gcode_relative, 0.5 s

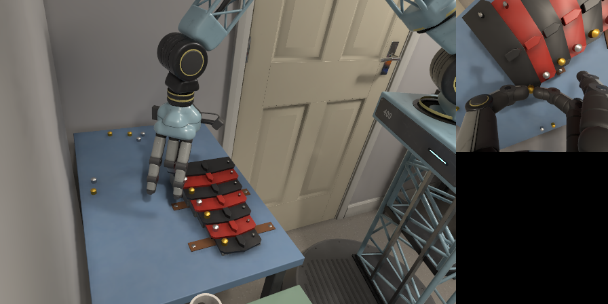R 727 -11 70, 0 0 -100, 31 95 0, 6, tips 0 -17 158, 30 95 177, 0 12 161, -30 100 174. Camera 743 665 555, -17 -83 -54, -99 13 11

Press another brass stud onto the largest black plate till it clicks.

G91 G1 X0.3 Y0.1 Z-6.1 A0.0 B0.0 C0.0 S0.0
M100 (thumb) 0.0 1.1 -1.3
M100 (middle) 0.0 -1.1 -1.4
